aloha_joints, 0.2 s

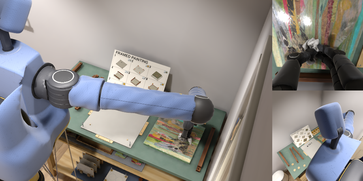R joints 86 74 -121 91 -55 -2 108, 591 -706 41, -1 0 -100, 100 -4 -1, 0, tips 0 -10 177, 15 3 178, -15 4 178. Torso joints 928. Base. Camera -647 -852 1571, 66 27 -70, 42 -91 5
[1.497, 1.298, -2.116, 1.580, -0.962, -0.033, 1.891, 0.00, 0.000, -0.010, 0.177, 0.015, 0.003, 0.178, -0.015, 0.004, 0.178, 0.928, 0.000, 0.000, 0.000]

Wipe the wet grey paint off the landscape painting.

[1.493, 1.296, -2.117, 1.578, -0.955, -0.033, 1.890, 0.00, 0.000, 0.011, 0.167, 0.015, -0.012, 0.170, -0.015, -0.012, 0.170, 0.927, 0.000, 0.000, 0.000]
